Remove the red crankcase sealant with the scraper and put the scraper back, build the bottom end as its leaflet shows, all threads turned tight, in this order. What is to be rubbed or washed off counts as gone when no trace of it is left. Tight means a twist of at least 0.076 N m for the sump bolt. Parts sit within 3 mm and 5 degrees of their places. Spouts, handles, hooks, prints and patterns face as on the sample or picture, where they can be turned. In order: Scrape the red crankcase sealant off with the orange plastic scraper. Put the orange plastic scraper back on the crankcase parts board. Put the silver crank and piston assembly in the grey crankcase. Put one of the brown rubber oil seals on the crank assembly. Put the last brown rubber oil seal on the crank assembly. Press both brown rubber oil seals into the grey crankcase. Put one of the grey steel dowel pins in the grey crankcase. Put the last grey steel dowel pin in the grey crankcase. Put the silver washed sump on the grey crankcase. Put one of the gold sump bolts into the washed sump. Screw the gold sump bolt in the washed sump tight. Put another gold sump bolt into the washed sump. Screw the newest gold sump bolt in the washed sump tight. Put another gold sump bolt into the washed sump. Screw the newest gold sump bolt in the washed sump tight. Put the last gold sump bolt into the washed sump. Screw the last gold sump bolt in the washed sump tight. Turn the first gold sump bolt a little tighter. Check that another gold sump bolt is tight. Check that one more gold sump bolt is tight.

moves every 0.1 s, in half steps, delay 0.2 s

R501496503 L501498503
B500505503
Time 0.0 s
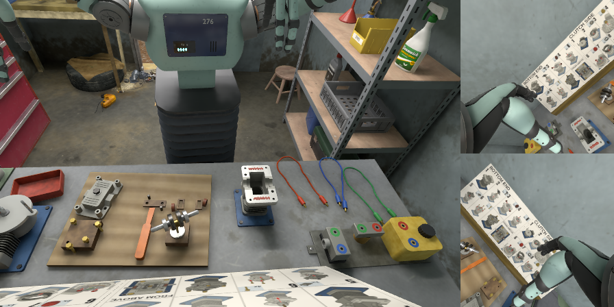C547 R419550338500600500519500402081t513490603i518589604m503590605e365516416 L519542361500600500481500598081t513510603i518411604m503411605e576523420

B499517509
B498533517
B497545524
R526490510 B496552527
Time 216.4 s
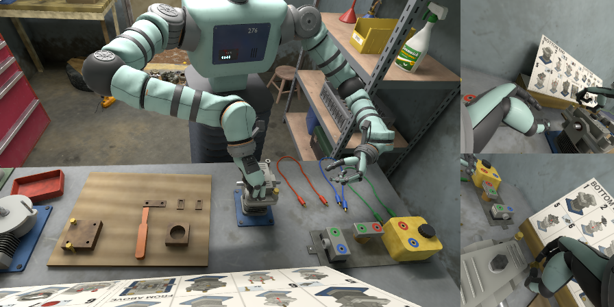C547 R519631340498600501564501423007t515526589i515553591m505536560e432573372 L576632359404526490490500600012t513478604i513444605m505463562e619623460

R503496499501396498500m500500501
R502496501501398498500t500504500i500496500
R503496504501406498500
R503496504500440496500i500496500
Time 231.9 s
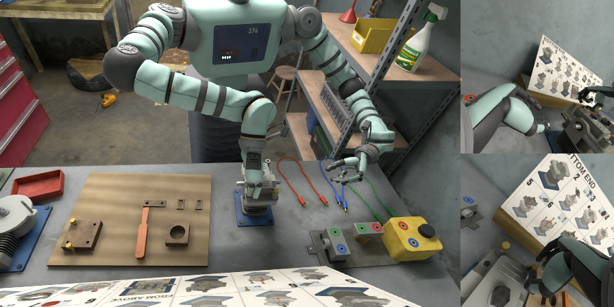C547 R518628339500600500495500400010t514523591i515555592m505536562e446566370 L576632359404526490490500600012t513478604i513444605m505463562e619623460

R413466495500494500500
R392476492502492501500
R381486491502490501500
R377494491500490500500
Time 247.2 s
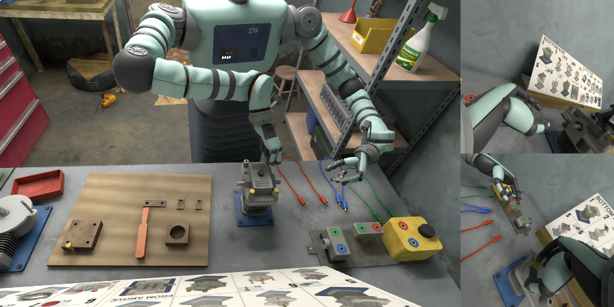C547 R532631368498600500569501427008t515525591i515554591m505536562e445571369 L576632359404526490490500600012t513478604i513444605m505463562e619623460

R502496501502396497500
R502496501501398498500
R502496501501400498500t499502500i500498500e514548499
R502496501502406497500t500504500i501495500
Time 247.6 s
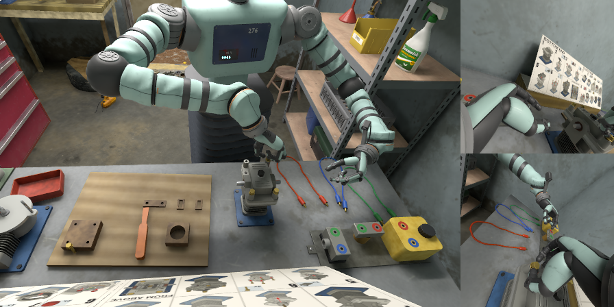C547 R532631368498600499600502499008t515525591i515554591m505536562e438573370 L576632359404526490490500600012t513478604i513444605m505463562e619623460

R501498503502420497500
R500496504501478498500t500503500i500495500
R498496503500544500500t500499500i499500500
R495498502497584501500t500501498i500497498
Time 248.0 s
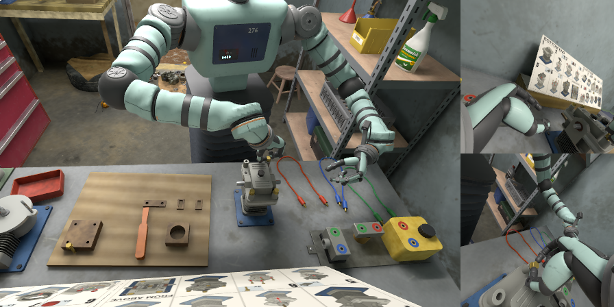C547 R533631368500600500588500548003t515528591i515550592m505536562e442581370 L576632359404526490490500600012t513478604i513444605m505463562e619623460

R495498502497598501500t501505496i501494496m500500498
R496496503500600500500t501508496i502491495m500500497
R496498503501600498500
R496498503498604499500t501508497i502489495m500500497
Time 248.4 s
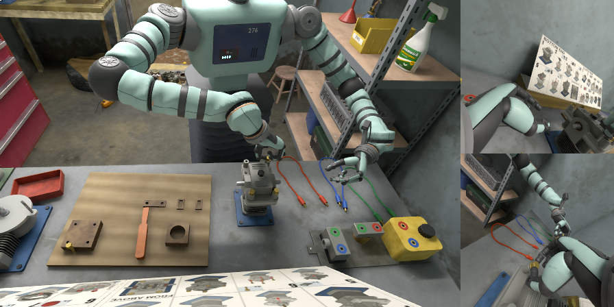C547 R532631368499600500599501488002t515529589i515550591m505536561e438571370 L576632359404526490490500600012t513478604i513444605m505463562e619623460

R496496503498610499500m500500497
R498496503498616499500
R498498503497618501500m500500497
R498498503497612501500t500505498i501494497m500500499
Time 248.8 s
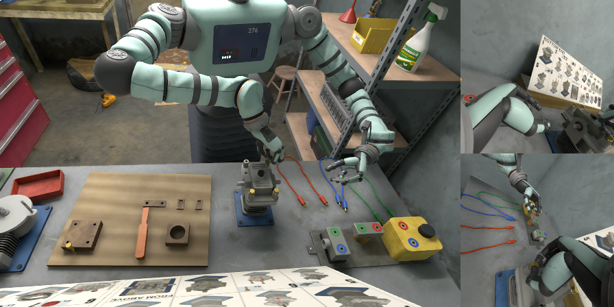C547 R532630368500600501550501413001t516529590i515550592m506536557e449569369 L576632359404526490490500600012t513478604i513444605m505463562e619623460

R498498503499598502500t500501500i500499500m500500501
R498496503499560502500t500499500i500501500
R499498502499492502500t500498500i500502500
R497498501499434502500t500498500i500502500
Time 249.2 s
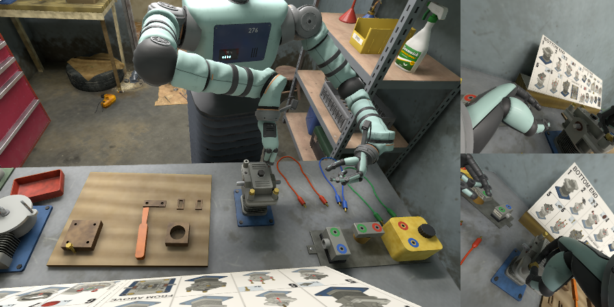C547 R532630368501600500487500401002t515529590i515550592m506536556e468561372 L576632359404526490490500600012t513478604i513444605m505463562e619623460

R496498500500402500500t500497500i499503499
R496498500500388500500t500498500
R498498499500382500500i500502500
R500496500500384500500m500500503
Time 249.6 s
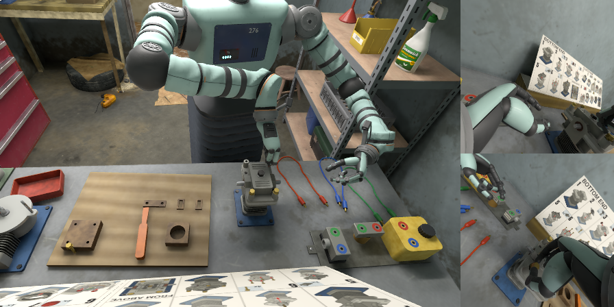C547 R532631368500600501547501412006t515526590i515553592m506536557e450570369 L576632359404526490490500600012t513478604i513444605m505463562e619623460

R500496500499390497500i500501500m500500504
R500496500501394498500m500500504
R502496501501396498500
R503496499501398498500t499500501i500499500m500501502
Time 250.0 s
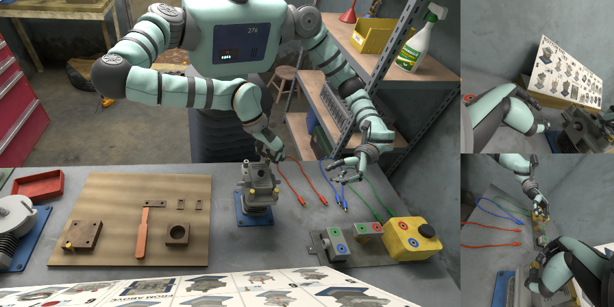C547 R532631368498600500597502476007t515525590i515554592m506536561e438573370 L576632359404526490490500600012t513478604i513444605m505463562e619623460

R502496501502404497500t499504501i500495500
R503496504502414497500
R501496503501466498500t500504500i501495500
R499496502500534500500t501500500i501495500
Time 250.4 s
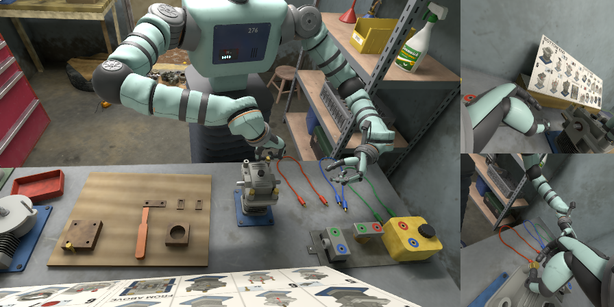C547 R533631368500600500589500546004t514528591i515551592m506537562e442580370 L576632359404526490490500600012t513478604i513444605m505463562e619623460

R496498503497576501500t500497499i500498499
R494498503497592501500t500501498i500496498m500500499
R495498502500596500500t501506496i501493495m500500497
R496498503501596498500t501509496i502490494
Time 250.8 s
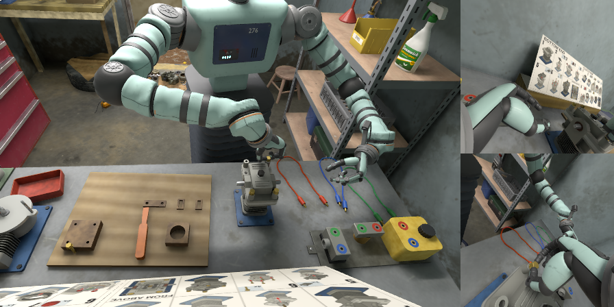C547 R533631368499600499600501503004t514526590i515550592m506537562e438573370 L576632359404526490490500600012t513478604i513444605m505463562e619623460

R496498503498598499500m500500497
R495496504498606499500t501508497i502489495m500500497
R495496504498614499500
R498496503498618499500i502489494m500500497
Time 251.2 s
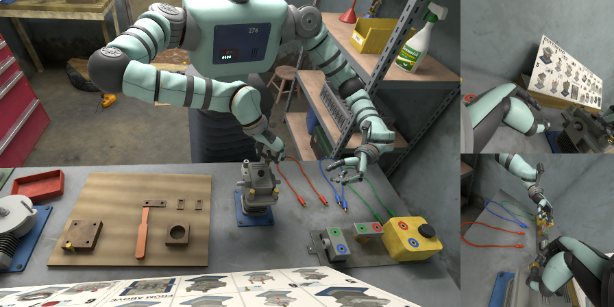C547 R532631368499600501581501441002t515529589i515549592m506537559e443569370 L576632359404526491490500600012t513478604i513444605m505463562e619623460

R498498503497616501500t500506497i502491495
R498498503497604501500t500503499i501497498m499500500e610452516
R498496503497586501500t500500499i500501500m500500502
R498496503499554502500t500499500i499502500
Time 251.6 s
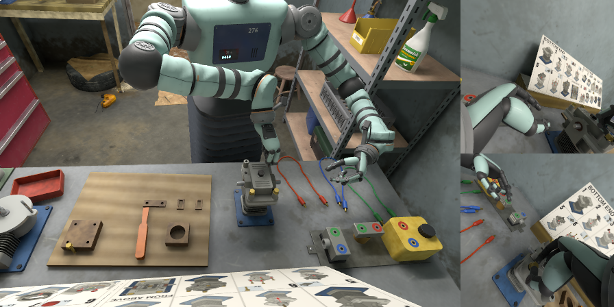C547 R532631368500600501508501400002t515528590i515549592m506537556e464561371 L576632359404526490490500600012t513478604i513444605m505463562e619624460

Rt500498500i499502500
Rt500497501i499503500
Rt500497500
R497496501500496500500i500502500
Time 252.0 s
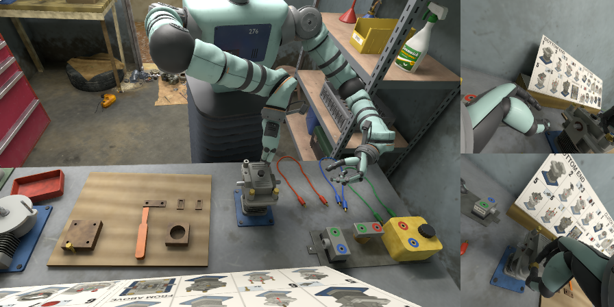C547 R532631368500600500475500403005t515527590i515552592m506537558e471557373 L576632359404526490490500600012t513478604i513444605m505463562e619624460

R499498502500468500500t500499500i500502499m500500502
R499498502500434500500m500499503
R497498501500408500500t500500501m500500503
R496498500501392498500m500500502
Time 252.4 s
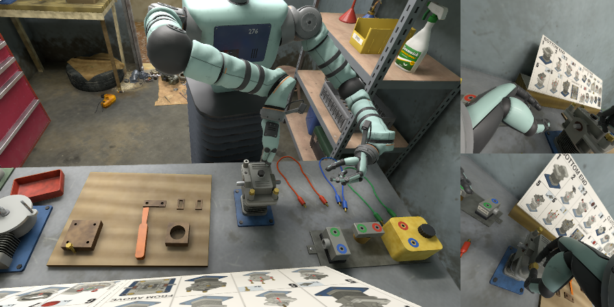C547 R532631368500600500493500400008t515525590i515554592m506537559e465561371 L577632359404526490490500600012t513478604i513444605m505463562e619624460

R497498498501384498500
R498498499501382498500m500500501
R500496500499388497500
R502496501499394497500
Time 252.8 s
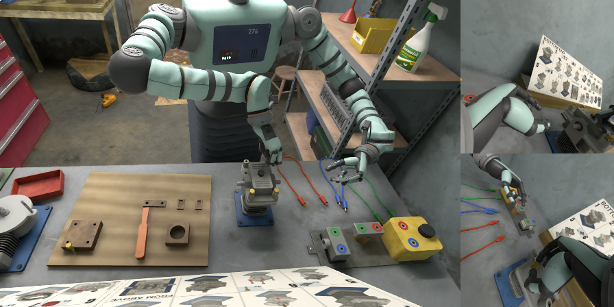C547 R532631368498600501575502434008t515525590i515555591m506537562e443571370 L576632359404526490490500600012t513478604i513444605m505463562e619624460

R502496501501398498500
R503494499501402498500e502532501
R502494501502404497500t499503500i500496500
R499498502501410498500t500504500i501495500
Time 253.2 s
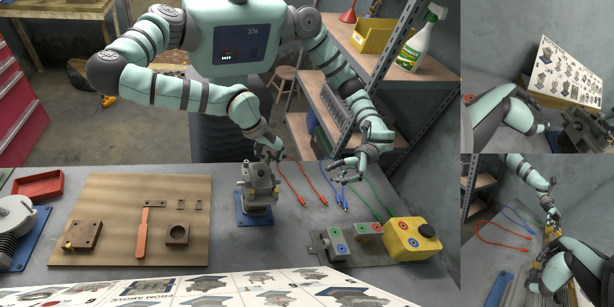C547 R533631368499600499600502506008t515525590i515555591m506537562e438574370 L576632359404526490490500600012t513478604i513444605m505463562e619623460

R501498503501436498500t500504500
R501496503501500498500i500495500
R496498503500560500500t500498500i500499500
R495498502499588502500t500501498i500497498m500500499
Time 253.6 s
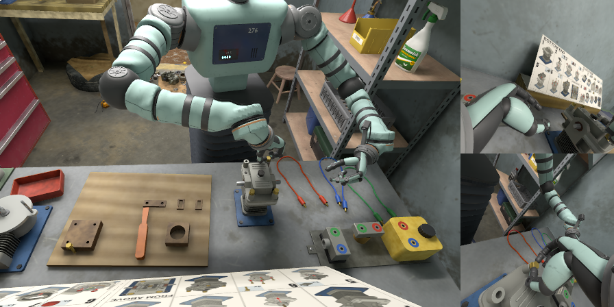C547 R533631368500600500588500547003t515528591i515550592m506537562e442580370 L576632359404526491490500600012t513478604i513444605m505463562e619623460

R495496502497598501500t500505497i501494496m500500497e483458502
R496498503498602499500t501508496i502491495
R496498503499602497500m500500497
R496498503498606499500t501508497i502490495m500500497
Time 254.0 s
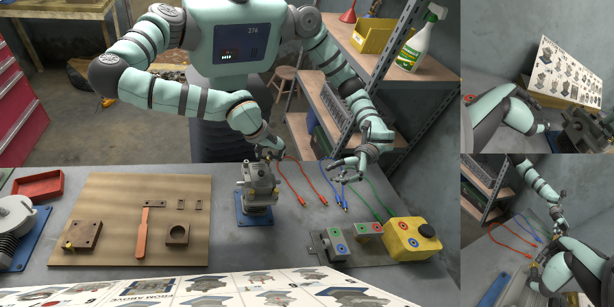C547 R532631368499600500596501473002t515529589i515550591m506537560e438572370 L576632359404526490490500600012t513478604i513444605m505463562e619623460

R497498505498612499500
R497496505498616499500m500500497
R498498503498618499500t500507497e613458503
R498498503497610501500t500503499i501495498m500500499
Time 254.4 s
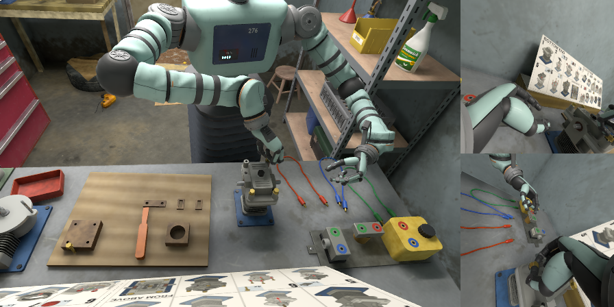C547 R532631368500600501545501411001t515529589i515550592m506537557e451569369 L576632359404526490490500600012t513478604i513444605m505463562e619623460

R498496503498594503500t500500499i500501500m500500502
R499496502499542502500t500499500m500500502
R497498501497472501500t500498500i500502500
R496498500500422500500t501497501i500503500
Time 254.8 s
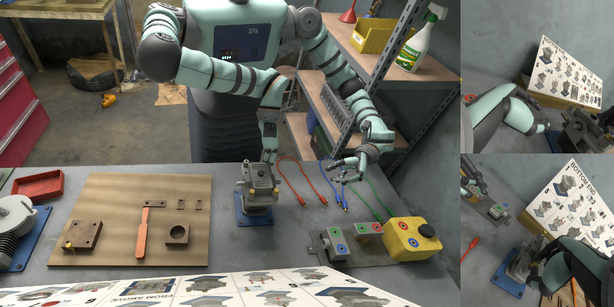C547 R532631368500600500484500401002t515528589i516550592m506537557e468560372 L576632359404526490490500600012t513478604i513444605m505463562e619624460

R496498500503396499500t500497500
R498498499501384498500t500499500i500502500
R500498500498382499500t499499501i499501500m500500503
R502496501498386499500i499501500m500500504
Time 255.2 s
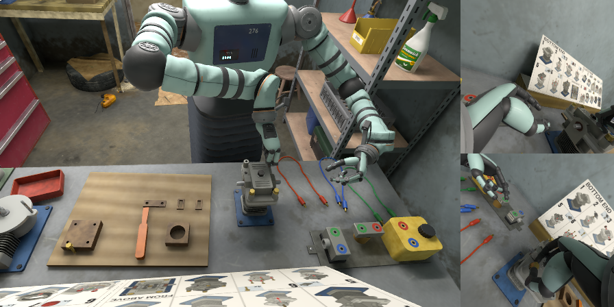C547 R532631368499600501543502410007t515526589i516553592m506537557e449570369 L576632359404526490490500600012t513478604i513444605m505463562e619624460

R502496501501392498500
R500496500501396498500m500500502
R500496500501398498500e495524502
R503496499502400497500t500503500i500497500m499500501e514552499
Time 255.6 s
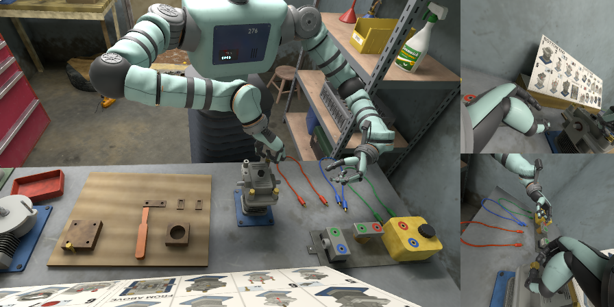C547 R532631368498600499598502482008t514525591i515554592m506537561e438572370 L576632359404526490490500600012t513478604i513444605m505463562e619624460

R503496502502406497500t500505500i501495500
R500496504501424498500i501495500
R500496504500486500500i501495500
R499498502500550500500t500498499i500498499
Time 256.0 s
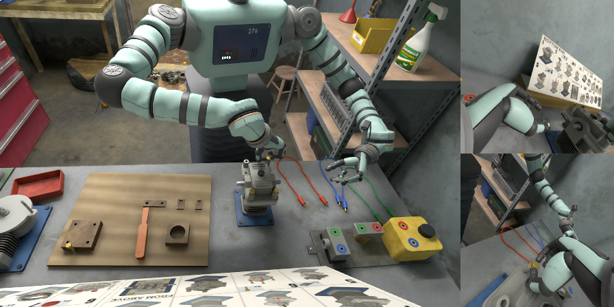C547 R533631368500600500588500548003t514528591i515551592m505537562e443581370 L576632359404526490490500600012t513478604i513444605m505463562e619624460

R496498503500584500500t501502497i501496497m500500499
R495498502498598499500t501507495i501493495m501500497
R495496502498602499500t501508496i501491495
R496496503500600500500t501508497i501490495m500500497
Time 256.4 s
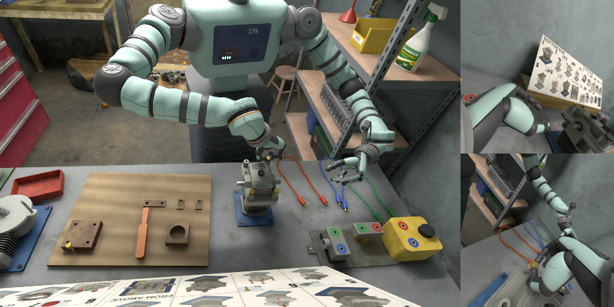C547 R533631368499600500600501505003t515528590i516550592m505537561e438574370 L576632359404526490490500600012t513478604i513444605m505463562e619624460

R496496503500604500500m500500497
R495496504498612499500i502490495
R497498505498616499500m500500497
R498498503497618501500
